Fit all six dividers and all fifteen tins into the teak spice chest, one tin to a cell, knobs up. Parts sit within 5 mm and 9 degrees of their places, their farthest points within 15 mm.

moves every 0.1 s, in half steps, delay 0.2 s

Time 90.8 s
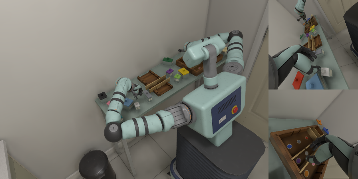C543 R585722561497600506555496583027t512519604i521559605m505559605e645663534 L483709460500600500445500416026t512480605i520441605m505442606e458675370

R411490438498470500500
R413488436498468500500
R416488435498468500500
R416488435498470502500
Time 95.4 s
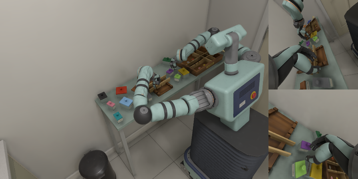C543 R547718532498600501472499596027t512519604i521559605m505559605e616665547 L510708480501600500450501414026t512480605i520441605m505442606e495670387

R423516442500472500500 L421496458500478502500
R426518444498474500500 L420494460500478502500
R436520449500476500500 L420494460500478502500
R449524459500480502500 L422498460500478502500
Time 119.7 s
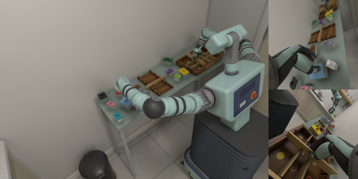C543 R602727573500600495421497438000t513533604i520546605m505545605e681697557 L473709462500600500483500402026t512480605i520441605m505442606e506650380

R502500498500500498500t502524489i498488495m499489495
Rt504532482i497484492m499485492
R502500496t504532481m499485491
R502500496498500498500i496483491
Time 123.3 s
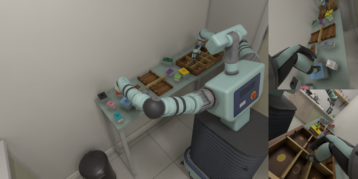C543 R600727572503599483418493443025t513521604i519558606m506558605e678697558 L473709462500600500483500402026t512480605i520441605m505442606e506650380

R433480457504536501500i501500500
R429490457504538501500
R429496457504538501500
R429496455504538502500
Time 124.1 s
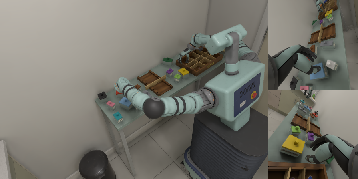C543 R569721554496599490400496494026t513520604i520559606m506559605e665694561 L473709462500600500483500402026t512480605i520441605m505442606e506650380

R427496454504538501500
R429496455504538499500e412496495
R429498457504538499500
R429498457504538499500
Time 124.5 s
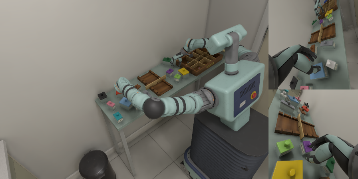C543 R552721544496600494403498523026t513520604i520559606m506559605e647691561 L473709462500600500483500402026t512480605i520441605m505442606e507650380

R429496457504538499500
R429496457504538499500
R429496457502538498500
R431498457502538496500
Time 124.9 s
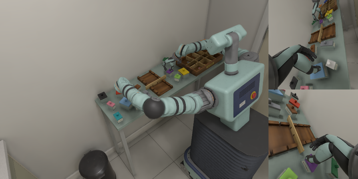C543 R536721534496600497413498550026t513520604i520559606m506559605e626687555 L473709462500600500483500402026t512480605i520441605m505442606e507650380

R433500457502538496500
R435502459502536498500
R440510464502532498500
R455522472502524498500
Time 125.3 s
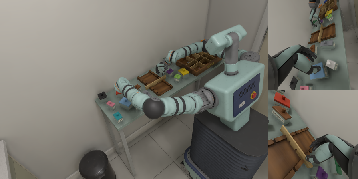C543 R520721525499600499431500573026t513520604i520559606m506559605e605682541 L473709462500600500483500402026t512480605i520441605m505442606e507650380

R468530480502518498500
R485526488
R499514496
hold
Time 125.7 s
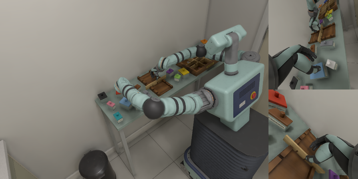C543 R512727520501600500442500581026t513520604i520559606m506559605e596683530 L473709462500600500483500402026t512480605i520441605m505442606e507650380

R504498501
hold
R502498500500502500500
hold
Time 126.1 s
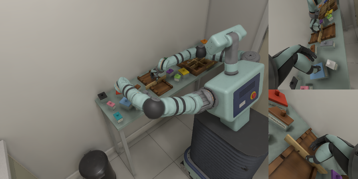C543 R512728520500600500442500581026t513520604i520559606m506559605e596684530 L473709462500600500483500402026t512480605i520441605m505442606e507650380

R504496499
hold
hold
hold
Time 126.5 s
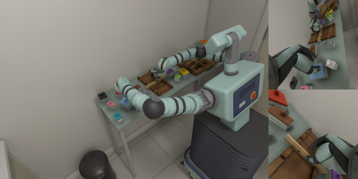C543 R512728521500600500442500582026t513520604i520559606m506559605e596684530 L473709462500600500483500402026t512480605i520441605m505442606e507650380

hold
R504496501
hold
R504498501
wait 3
R502504500t500505500i500494500m500495500
R504514499
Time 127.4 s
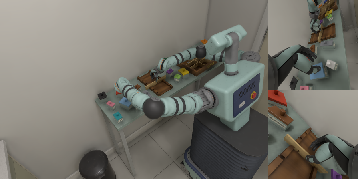C543 R512728521500600500442500582026t513520604i520559606m506559605e596684530 L473709462500600500483500402026t512480605i520441605m505442606e507650380

R504518499i500494500m500495500
R504518501500498502500t500504500i500494500m500495500
R504516501i500494500m500495500
R504514499t500504500i500494500m500495500
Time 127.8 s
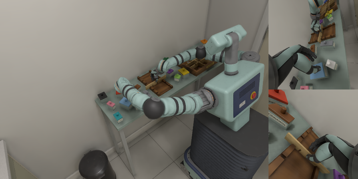C543 R512732521500600500442500582016t513525604i520552606m506554605e596686531 L473709462500600500483500402026t512480605i520441605m505442606e507650380

Rt500504500i500493500m500495500
R502500498t500504500i500494499m500495500
Rt500504500m500495500
Rt500501500m500499500
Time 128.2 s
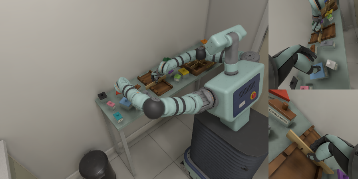C543 R512735521500600500442500581005t513529604i520546606m506548605e596688531 L473709462500600500483500402026t512480605i520441605m505442606e507650380

Rt500505498i499495498m500499498
Rt501509497i498494498m499497498
Rt501511496i498493498m499496498
hold
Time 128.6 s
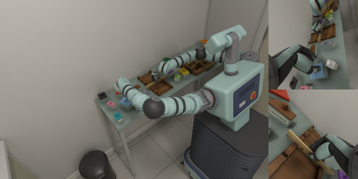C543 R512735521500600500442500581002t513530604i521544606m505545604e596688531 L473709462500600500483500402026t512480605i520441605m505442606e507650380

R504494499i498492497
R504488499
R504472499
R504456501
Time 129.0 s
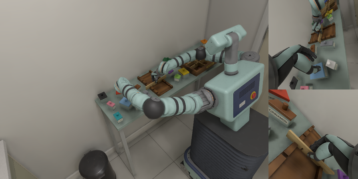C543 R512734521500600500442500581001t513531604i521544606m505544605e596687531 L473709462500600500483500402026t512480605i520441605m505442606e507650380

R510436503500496500500
R519422507500492500500
R538424519500482500500
R556436531500472498500
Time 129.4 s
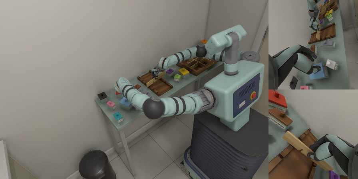C543 R514722521499600500439500579001t512530604i521543606m505545605e598681533 L473709462500600500483500402026t512480605i520441605m505442606e507650380

R568460537500466498500
R572482537500464500500
R572492537500464500500
R572498537500464498500
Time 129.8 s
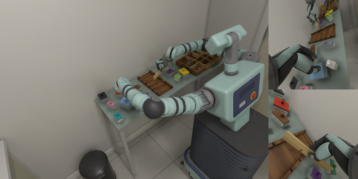C543 R527713529499600500422499562001t512530604i521543606m505545605e613680548 L473709462500600500483500402026t512480605i520441605m505442606e507650380

R572500539500462498500
R572500539500462498500
R572500539500464500500
R572500539500464500500
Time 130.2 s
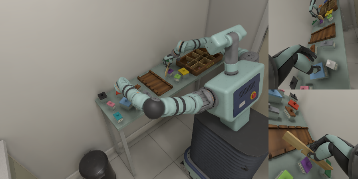C543 R543713538500600501407499538001t512530604i521543606m505545605e632685558 L473709462500600500483500402026t512480605i520441605m505442606e507650380

R572500539500462498500
R572500537500462498500
R572500537500464500500
R572500539498464500500
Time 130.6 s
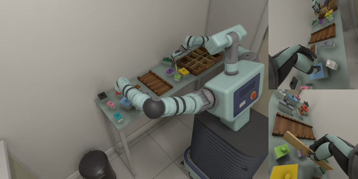C543 R558713547499600502401499510001t512530604i521543605m505545605e650689561 L473709462500600500483500402026t512480605i520441605m505442606e507650380

R572500539498462498500t503510497m500495498
R572500539500462498500
R570500539500464500500
R570500537500464500500
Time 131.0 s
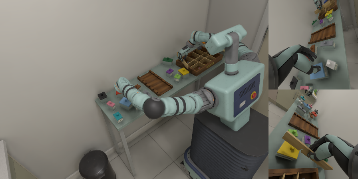C543 R573713555499600501402500482001t513530604i521543606m505545605e666692561 L473709462500600500483500402026t512480605i520441605m505442606e507650380

R568504537500466500500
R564508534500468500500
R557518529500472498500
R545528524500476498500
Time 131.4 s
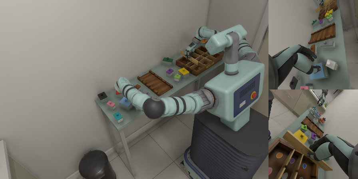C543 R588714564498600501410499457001t513530604i521543606m505545605e676693559 L473709462500600500483500402026t512480605i520441605m505442606e507650380

R526528515500486498500
R511524505
R504512499500498500500
R502502498
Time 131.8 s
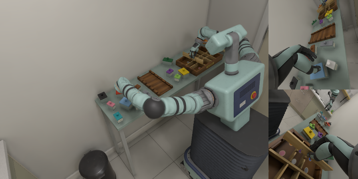C543 R594721568499600501415500447001t513530604i521543606m505545605e679695558 L473709462500600500483500402026t512480605i520441605m505442606e507650380

hold
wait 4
R500496498
hold
hold
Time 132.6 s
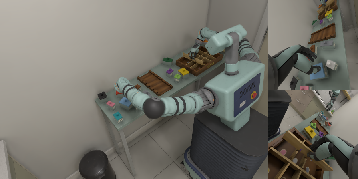C543 R594721567499600501416499446001t513530604i521543606m505545605e679696558 L473709462500600500483500402026t512480605i520441605m505442606e507650380

hold
R500502498498502500500
R501506496494504501500
R501504496494506503500
R502504498496504501500
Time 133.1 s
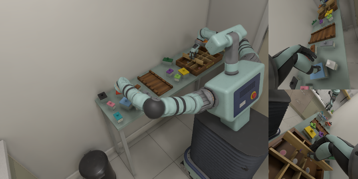C543 R594722567498600499415498447001t513530604i521543606m505545605e679697558 L473709462500600500483500402026t512480605i520441605m505442606e507650380

R502504498498502502500
R502504498
R502508498498500500500
R500514500
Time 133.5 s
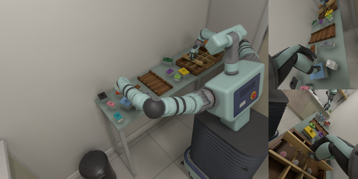C543 R594724567497600497414496449001t513530604i521543606m505545605e680698558 L473709462500600500483500402026t512480605i520441605m505442606e507650380

R500512502
R499506504502500500500
R502504500506500503500
R502504496509500507500
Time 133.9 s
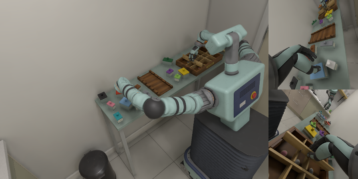C543 R593726567497600496414496449001t513530604i521543606m505545605e679699557 L473709462500600500483500402026t512480605i520441605m505442606e506650380

R502502496
hold
hold
R504500501496500498500t502515495i496492497m499494496
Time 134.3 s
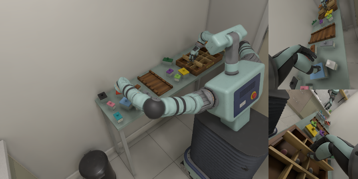C543 R593727567494600500414495449001t513530604i521543605m505545605e681700557 L473709462500600500483500402026t512480605i520441605m505442606e506650380

R504500501490500497500t504525488i495487494m499489493
R502506500t505533481i494482491m499485490
R502516500
R502520500i494481490m499484490
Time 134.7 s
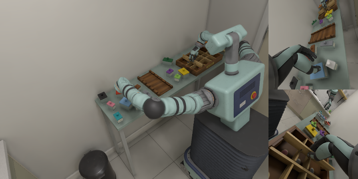C543 R594728567496600496414494449000t513532604i520542606m505544604e680700557 L473709462500600500483500402026t512480605i520441605m505442606e506650380

R500522500502500502500
R500524500
R502526500
R502524500
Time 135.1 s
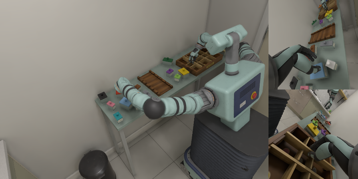C543 R594732567495600497414494449000t513532604i520542606m505544604e681703556 L473709462500600500483500402026t512480605i520441605m505442606e506650380

R500520500e495520495
R500514500
hold
hold
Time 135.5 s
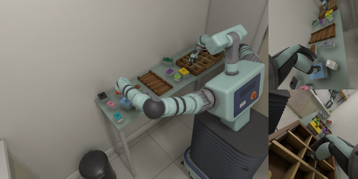C543 R594735567495600497414494449000t512532603i520542606m505544604e680706555 L473709462500600500483500402026t512480605i520441605m505442606e506650380

hold
R502506498t503517493i497490496m500492496 L514496516t500504500i500496500m500495500
R502502498t499500500i500499500m500499500 L530494534t500505500i500495500
R502502498t500499500i500501500m500501500 L546496552500502500500
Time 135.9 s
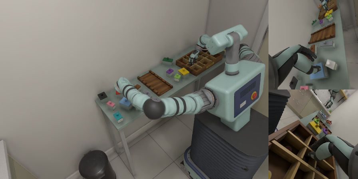C543 R594735567495600497414494449000t512532604i520542606m505544604e680706555 L474709463500600500483500402027t512481605i520441605m505441606e506651380

R502500498t500499500i500502500m499502500 L560502564
R502494498t501499499i500503500m500502499 L566504571500502500500
R502488498t501499500i500504500m500503500 L567504573502502500500
R502472500t501492500i501515499m500509500 L567506575
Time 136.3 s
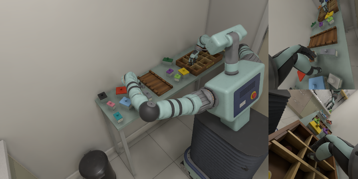C543 R594735567495600497414494449004t512529604i520543606m505546604e681706555 L486710477500600499481499402035t512485605i520437605m505437606e497665384

R506454501500502500500t501488500i501517497m500511501 L569506575502502500500
R526442505500514500500t500491501i500516499 L569506575
R545436510500524500500t500497501i500507500 L569508575500502500500
R559450514500532500500t500501500i500501501m500502500 L569506575
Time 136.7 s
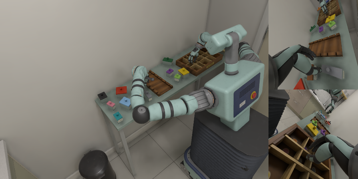C543 R596727568495600497412494453026t513519604i520558604m505556605e683700556 L500712494500600500480500402035t512485605i520437605m505437606e489681400

R564468516500536498500t500502500i500498500 L569506575502502500500
R566480517500536498500 L567508575502502498500
R566486519500538498500 L565510573
R568486519500538498500 L565508573502502500500
